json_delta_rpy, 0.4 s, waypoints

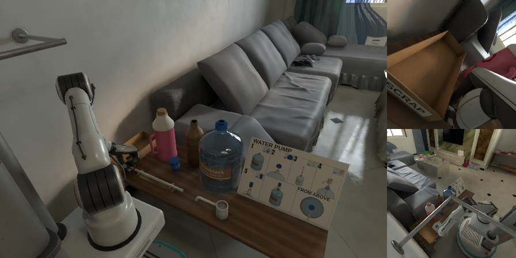R 490 363 509, -2 -23 -97, 100 -7 0, 0, tips 21 51 176, 23 78 178, 9 61 96, -14 57 86, -30 57 78. Camera -211 -470 1415, 73 42 -54, 47 -88 -5

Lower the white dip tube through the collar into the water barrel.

{"arm": {"position": {"x": 0.5, "y": -1.1, "z": 18.9}, "thumb": {"thumb_x": 4.0, "thumb_y": 34.0, "thumb_z": -14.2}, "index": {"index_x": 6.7, "index_y": -33.7, "index_z": -16.3}, "middle": {"middle_x": 0.0, "middle_y": 0.3, "middle_z": -5.3}, "ring": {"ring_x": -1.1, "ring_y": 1.5, "ring_z": -5.3}, "little": {"little_x": -0.4, "little_y": 1.6, "little_z": -4.1}}}
